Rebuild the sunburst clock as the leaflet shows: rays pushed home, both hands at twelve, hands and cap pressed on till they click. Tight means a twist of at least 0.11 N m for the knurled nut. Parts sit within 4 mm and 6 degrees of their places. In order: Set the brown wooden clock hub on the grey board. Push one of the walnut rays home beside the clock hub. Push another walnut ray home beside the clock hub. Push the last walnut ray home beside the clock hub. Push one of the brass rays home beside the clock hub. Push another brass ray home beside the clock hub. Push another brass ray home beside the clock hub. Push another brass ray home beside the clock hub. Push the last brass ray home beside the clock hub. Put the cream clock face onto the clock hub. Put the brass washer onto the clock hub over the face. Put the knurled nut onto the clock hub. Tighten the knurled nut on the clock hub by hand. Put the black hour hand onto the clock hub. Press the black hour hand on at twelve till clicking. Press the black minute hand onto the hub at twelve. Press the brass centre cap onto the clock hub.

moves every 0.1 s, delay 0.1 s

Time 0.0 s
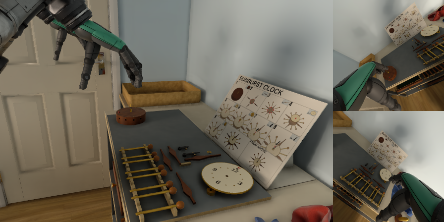C520 R469533383500600500592500539096t515488623i521606624m504606625r487607622l472604602e449518294 L418531470501600500408500462096t515512623i521394624m504394625r487393622l472396602e334540478

hold
R499495499e503502502 L499495499e504501502
R497486499500500499500e505501506 L497486499e510499503
R497478499e505497508 L497479499501500499500e516496504
R498478499e503493507 L498477499e517493503
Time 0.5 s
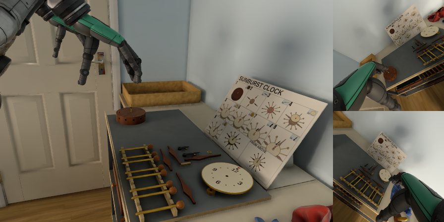C520 R469529383501600501592499539096t515488623i521606624m504606625r487607622l472604602e450519295 L417528470501600500408501462096t515512623i521394624m504394625r487393622l472396602e336540479

R500483500e502491505 L501482500500500500500e517494502
R502494501500500501500e503498505 L503492501e519502501
R503500502e503503504 L503501501499500501500e516508501
hold
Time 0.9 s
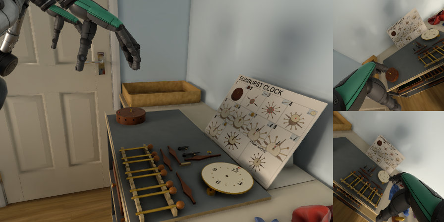C520 R468523383501600501592499539096t515488623i521606624m504606625r487607622l472604602e451516298 L417521470502600500407502462096t515512623i521394624m504394625r487393622l472396602e343538479

L501500501500500501500
hold
hold
R499500500
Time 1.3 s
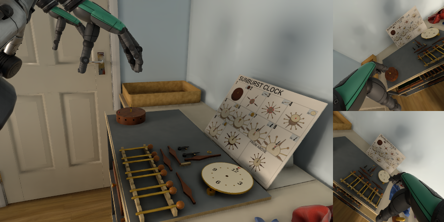C520 R469524383500600501592499539096t515488623i521606624m504606625r487607622l472604602e451517298 L418522470500600500407500462096t515512623i521394624m504394625r487393622l472396602e346540480

R499502503502500502500
R497506508505500506500
R493508513508500510500
R490511519512501514500e504509501
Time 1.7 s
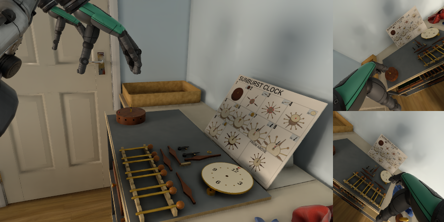C520 R468525385495600505592502539096t515488623i521606624m504606625r487607622l472604602e452518298 L418522470500600500407500462096t515512623i521394624m504394625r487393622l472396602e346540480

R486512524515502518500e505512501
R483513528518503524500e506515501
R479511531521505529500e507519499
R477507532522507535500e507522499
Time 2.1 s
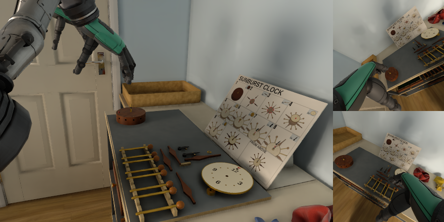C520 R460530399464588531589523539096t515488623i521606624m504606625r487607622l472604602e455525299 L418522470500600500407500462096t515512623i521394624m504394625r487393622l472396602e346540480

R476501533523509542500e507526498
R476492532524512548500e507529499
R478483531523514554500e506530499
R482475527521514560500e505530499
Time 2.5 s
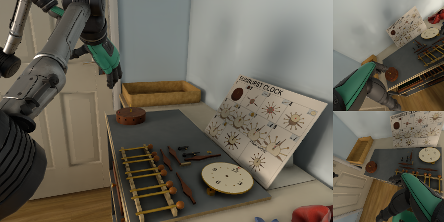C520 R450527411433546558573556540096t515488623i521606624m504606625r487607622l472604602e457533299 L418522470500600500407500462096t515512623i521394624m504394625r487393622l472396602e345540480

R489467524518514564500e503528498
R497462519515513569500e502528499
R506460515513512573500e501527499
R519464510510510577500e501527500
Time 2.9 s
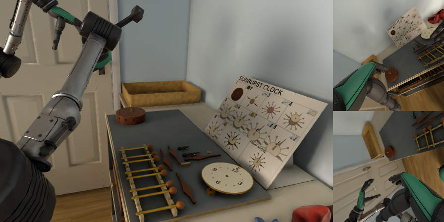C520 R447511421441466573512586550096t515488623i521606624m504606625r487607622l472604602e458544299 L418522470500600500407500462096t515512623i521394624m504394625r487393622l472396602e345540480

R532470506508508580500e500526500
R542479503506506581500e499525500
R544487500506504579500e498520500
R541495498506502576500
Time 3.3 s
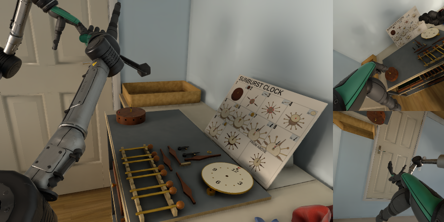C520 R463498424515430569436547561096t515488623i521606624m504606625r487607622l472604602e458553299 L418522470500600500407500462096t515512623i521394624m504394625r487393622l472396602e346540480

R536503497506501572500
R530511497505501569500
R525520497504502566500
R520529496503503564500e500501500
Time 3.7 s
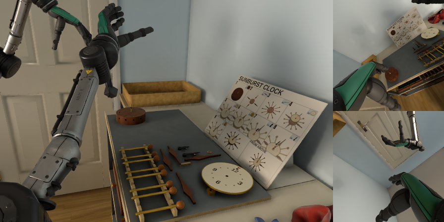C520 R480502422571470564430467563096t515488623i521606624m504606625r487607622l472604602e458557299 L418522470500600500407500462096t515512623i521394624m504394625r487393622l472396602e346540480

R516538495503505562500e500501499
R511545492501507560500e500499498
R506550490500509557500e500499498
R501552487498511553500e500498498
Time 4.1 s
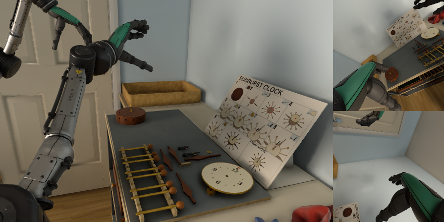C520 R486520419574534559484424563096t515488623i521606624m504606625r487607622l472604602e458557298 L418522470500600500407500462096t515512623i521394624m504394625r487393622l472396602e346540480

R496552484496513549500e500498498
R492549481495514544500e500497497
R491548478493515540500e500498496
R493546474492516536500e500498496
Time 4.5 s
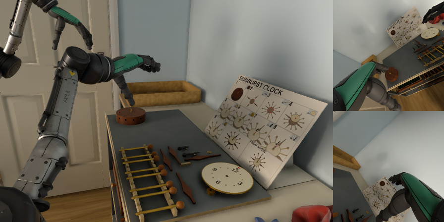C520 R483543412544577546545436562096t515488623i521606624m504606625r487607622l472604602e458557297 L418522470500600500407500462096t515512623i521394624m504394625r487393622l472396602e346540480

R496544471490517532500e500498494
R500541468489517529500e499498493
R504536467489516525500e499497492
R506530468490515521500e499498491
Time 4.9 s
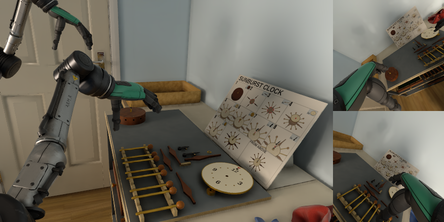C520 R481562400514595529580472553096t515488623i521606624m504606625r487607622l472604602e457557294 L418522470500600500407500462096t515512623i521394624m504394625r487393622l472396602e346540480

R506524472491512517500e499499492
R505517478493509513500e499498494
R503512485495506508500
R502506491497503504500
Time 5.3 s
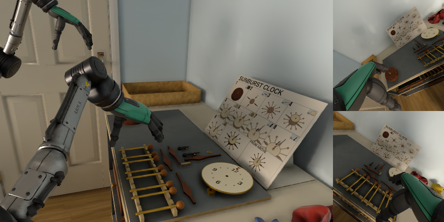C520 R482572388495598517592498540096t515488623i521606624m504606625r487607622l472604602e457557290 L418522470500600500407500462096t515512623i521394624m504394625r487393622l472396602e346540480

R500502497498501502500
hold
hold
hold
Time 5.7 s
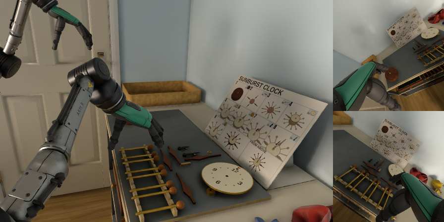C520 R482573387493598516592500539096t515488623i521606624m504606625r487607622l472604602e457557290 L418522470500600500407500462096t515512623i521394624m504394625r487393622l472396602e346540480

hold
B501505499
B503513498
B505522497
B506530497
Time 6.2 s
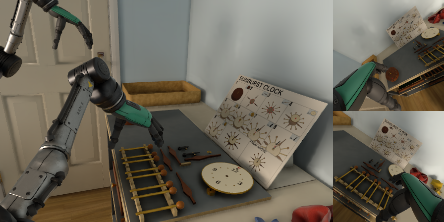C520 R482573391493598516592500539096t515488623i521606624m504606625r487607622l472604602e456557294 L417522474500600500407500463096t515512623i521394624m504394625r487393622l472396602e345540484

B508539496
B510547495
B512553493
B513559493
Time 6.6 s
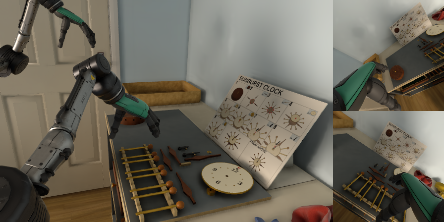C520 R479573405493598516593500538096t515488623i521606624m504606625r487607622l472604602e453557306 L416522489500600500407500464096t515512623i521394624m504394625r487393622l472396602e344540497

B514564492
B515569492
B516571491
B516573491
